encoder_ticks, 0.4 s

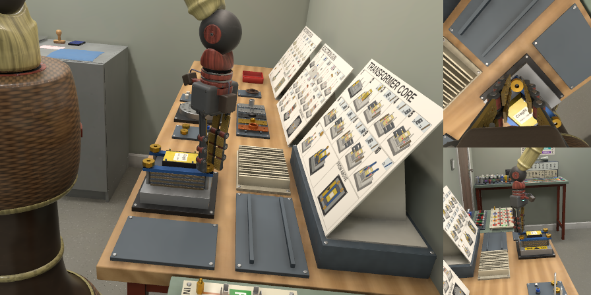R joints 46 23 35 86 0 36 20, 432 -415 102, -1 1 -100, -91 -41 0, 24. Torso joints 303. Base. Camera 114 -1156 498, 39 83 -41, 92 -39 9
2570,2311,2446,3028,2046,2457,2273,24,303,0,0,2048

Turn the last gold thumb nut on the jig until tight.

2568,2311,2448,3027,2045,2457,2909,15,303,0,0,2048
